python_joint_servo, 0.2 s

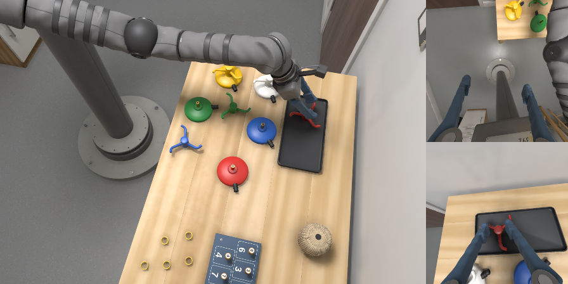R joints 60 -6 25 44 139 78 149, 841 -291 67, 57 -5 -82, -8 -100 0, 38. L joints 114 18 -83 115 -100 113 -140, 340 -4 327, 0 0 -100, -37 -93 0, 124. Camera 618 -812 874, -6 43 -90, 100 7 -3
right.servo_j([1.053, -0.096, 0.428, 0.766, 2.424, 1.357, 2.606])
right.gripper.move(0.038)
left.servo_j([1.997, 0.323, -1.455, 2.012, -1.745, 1.974, -2.443])
left.gripper.move(0.124)

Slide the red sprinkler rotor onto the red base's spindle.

right.servo_j([1.043, -0.093, 0.450, 0.715, 2.438, 1.279, 2.633])
